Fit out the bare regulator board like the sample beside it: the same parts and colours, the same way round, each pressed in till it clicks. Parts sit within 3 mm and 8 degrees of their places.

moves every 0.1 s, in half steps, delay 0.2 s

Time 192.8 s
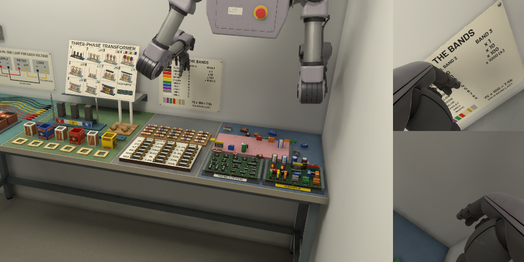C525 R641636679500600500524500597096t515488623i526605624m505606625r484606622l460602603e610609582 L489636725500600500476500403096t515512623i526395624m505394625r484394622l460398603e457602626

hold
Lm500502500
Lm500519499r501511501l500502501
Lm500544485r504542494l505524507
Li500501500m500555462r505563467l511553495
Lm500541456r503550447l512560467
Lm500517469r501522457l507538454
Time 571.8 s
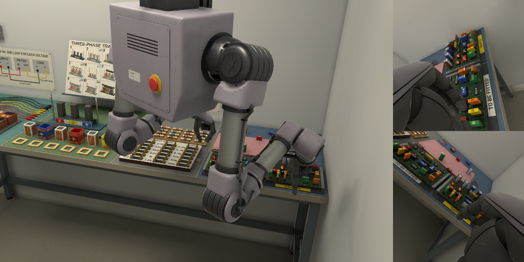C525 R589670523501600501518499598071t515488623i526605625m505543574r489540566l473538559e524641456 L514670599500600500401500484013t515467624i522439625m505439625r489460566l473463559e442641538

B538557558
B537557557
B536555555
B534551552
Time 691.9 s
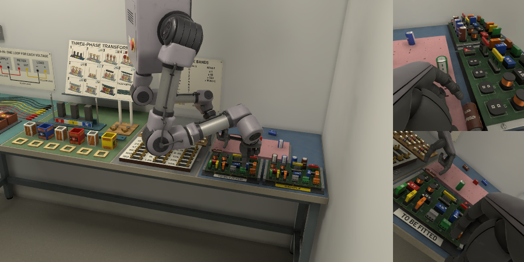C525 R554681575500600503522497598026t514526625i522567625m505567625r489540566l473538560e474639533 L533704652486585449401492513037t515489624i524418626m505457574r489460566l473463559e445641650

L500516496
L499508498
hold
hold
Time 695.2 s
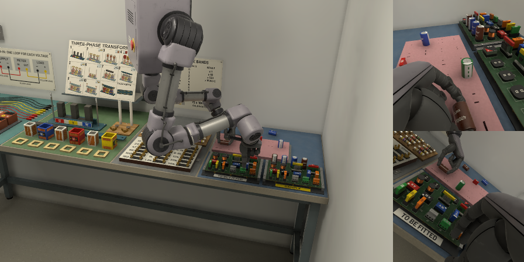C525 R554681575500600503522497598026t514526625i522567625m505567625r489540566l473538560e474639533 L543705664486586451401491514024t515481624i523430626m505455563r488457556l472460551e455642660

L500500500
Li500504499m500500501
Lt500499500i500501500
Lt500501500i500499500m500500499
Lm500500499
Lt500501500i500499500
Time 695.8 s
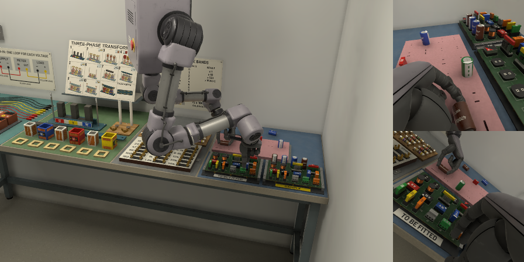C525 R554681575500600503522497598026t514526625i522567625m505567625r489540566l473538560e474639533 L543705664486586451401491513024t515481624i523429626m505455566r488458558l473461553e455642659

Lt500501500i500499500
Lt500503500i500497500
Lt500506500i501492500m500501503r500501502l500501502
Lm500501505r500501505l500501504
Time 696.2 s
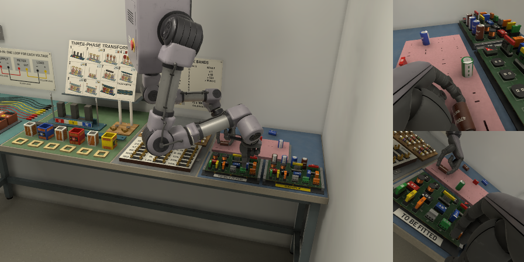C525 R554681575500600503522497598026t514526625i522567625m505567625r489540566l473538560e474639533 L543705664486586451401491513026t515483624i523428626m505455565r488458558l473461553e455642659

Lt500502500m500501507r500501506l500501505
Lm500500506r500501505l500501504
Lm500500504
L500498500m500500502r500500502l500500502
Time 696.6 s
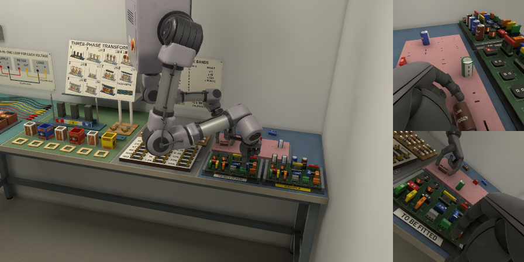C525 R554681575500600503522497598026t514526625i522567625m505567625r489540566l473538560e474639533 L543705664486586451401491513035t515488624i523420626m505457570r489459562l473462556e455642659

L499486503m500500501
L499474507m500500501r500500501
L494466527
L490466546499500498500
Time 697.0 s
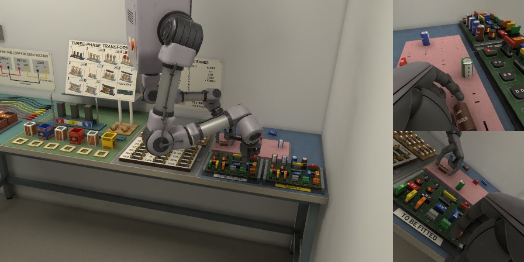C525 R554681575500600503522497598026t514526625i522567625m505567625r489540566l473538560e474639533 L542704664486586451401491513034t515487624i523420626m505457574r489460566l473462559e455642660

L492478536
L498492514
hold
hold
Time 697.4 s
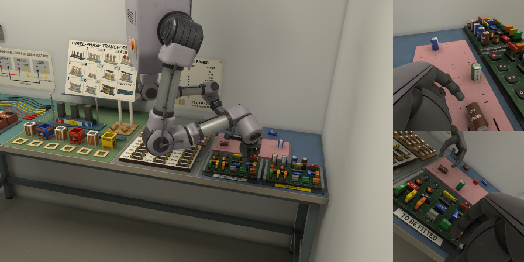C525 R554681575500600503522497598026t514526625i522567625m505567625r489540566l473538560e474639533 L541698671487586451401492513034t515487624i523420626m505457574r489460566l473462560e451640667

L498500501
hold
L501500497501508497500t500496500i500504500
L504502494506520493500t500495500i499505500
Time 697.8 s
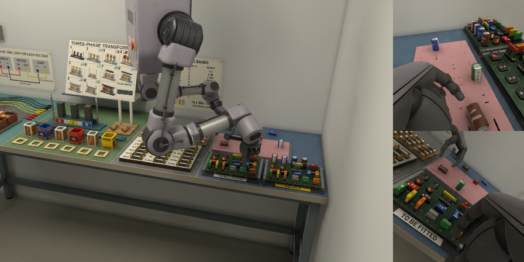C525 R554681575500600503522497598026t514526625i522567625m505567625r489540566l473538560e474639533 L541698671487586451401492513034t515487624i523420626m505457574r489460566l473462560e451640667

L506502493508530490500t500495500i499505500
L505500491508534488500t500496500i500504500
L505500491508534488500i500504499
L505502491508534488500t500501500i500501500
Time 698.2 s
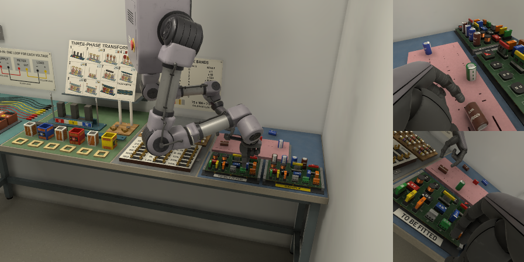C525 R554681575500600503522497598026t514526625i522567625m505567625r489540566l473538560e474639533 L542698670484588456404496526028t515483624i523425626m505457574r489460566l473462560e454641667

L507502490508534488500t501500500i500501500
L505502491510534489500t500499500i500499500
L504500489510532489500
L504500489508532490500
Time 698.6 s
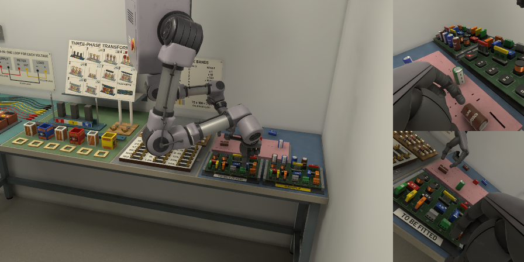C525 R554681575500600503522497598026t514526625i522567625m505567625r489540566l473538560e474639533 L543698669483592465413502550025t515482624i523427626m505457574r489460566l473462560e459641666

L505502491508534488500
L503502492508534488500
L502502490508532490500
L502502490508532490500
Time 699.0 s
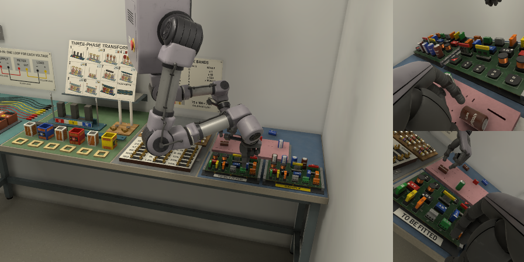C525 R554681575500600503522497598026t514526625i522567625m505567625r489540566l473538560e474639533 L544699667484596476429505570024t515481624i523427625m505457574r489460566l473462560e464641664

L503502492508534490500
L503500492508534490500
L505500491510532489500
L504502489508532488500
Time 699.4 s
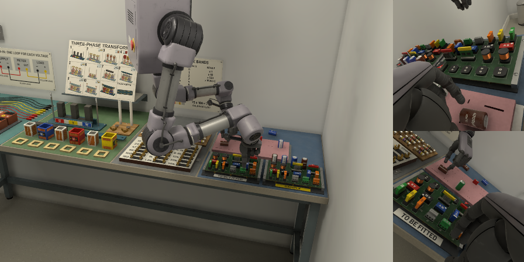C525 R554681575500600503522497598026t514526625i522567625m505567625r489540566l473538560e474639533 L544699665487598486449506586024t515481624i523427625m505457574r489460566l473462560e469641661

L502502490508534488500
L502502490508534490500
L503506492508532490500
L501514493507528490500
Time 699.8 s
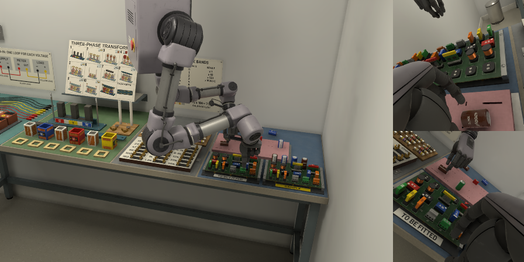C525 R554681575500600503522497598026t514526625i522567625m505567625r489540566l473538560e474639533 L545700664494600494472504596024t515481624i523427625m505457574r489460566l473462560e473641657

L500520496506520493500
L501524497
L500520500
hold
